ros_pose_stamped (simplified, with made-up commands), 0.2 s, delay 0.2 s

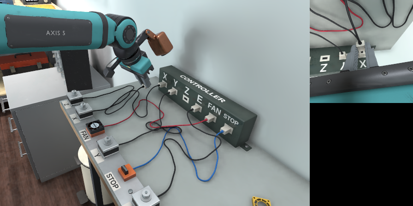R 722 -49 80, 49 -6 -87, 13 99 0, 17. Camera 172 -453 439, 70 46 -55, 57 -82 5
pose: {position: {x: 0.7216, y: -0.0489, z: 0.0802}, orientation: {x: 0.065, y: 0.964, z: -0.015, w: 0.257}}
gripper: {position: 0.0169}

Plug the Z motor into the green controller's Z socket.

pose: {position: {x: 0.7191, y: -0.1527, z: 0.0777}, orientation: {x: 0.161, y: 0.951, z: -0.044, w: 0.259}}
gripper: {position: 0.0000}
